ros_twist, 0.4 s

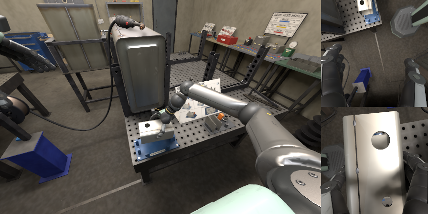R 567 -160 168, 9 51 -86, 99 -12 3, 104, tips 0 -61 145, 23 60 147, 0 60 147, -23 60 147. L 524 213 582, 6 -25 -97, -94 31 -14, 126, tips 0 76 145, 23 -74 147, 0 -74 147, -23 -74 147. Base. Head -20 41. Camera 135 -30 738, 70 -26 -66, -34 -94 0

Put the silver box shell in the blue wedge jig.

right_twist: {linear: {x: -0.027, y: 0.030, z: -0.109}, angular: {x: -0.04, y: 0.04, z: 0.22}}
right_gripper: {position: 0.089}
right_thumb: {thumb_x: 0.000, thumb_y: 0.000, thumb_z: 0.000}
right_index: {index_x: 0.000, index_y: 0.000, index_z: 0.000}
right_middle: {middle_x: 0.000, middle_y: 0.000, middle_z: 0.000}
right_ring: {ring_x: 0.000, ring_y: 0.000, ring_z: 0.000}
left_twist: {linear: {x: 0.001, y: 0.001, z: 0.000}, angular: {x: 0.00, y: 0.00, z: 0.00}}
left_gripper: {position: 0.126}
left_thumb: {thumb_x: 0.000, thumb_y: 0.000, thumb_z: 0.000}
left_index: {index_x: 0.000, index_y: 0.000, index_z: 0.000}
left_middle: {middle_x: 0.000, middle_y: 0.000, middle_z: 0.000}
left_ring: {ring_x: 0.000, ring_y: 0.000, ring_z: 0.000}
cmd_vel: {linear: {x: 0.000, y: 0.000}, angular: {z: 0.000}}
head: {pan: 0.00, tilt: 0.00}
